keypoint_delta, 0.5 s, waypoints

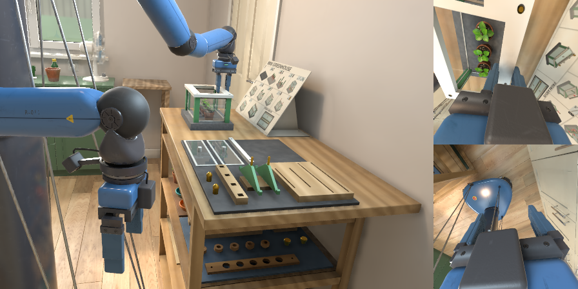R -125 348 466, 0 100 0, -5 0 -100, 94. L 44 247 1432, 0 100 -1, 97 0 25, 30. Base. Camera 393, 3 33 94, 100 -8 0

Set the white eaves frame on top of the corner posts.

R500500500 L500500500513500503488500497 B500500500
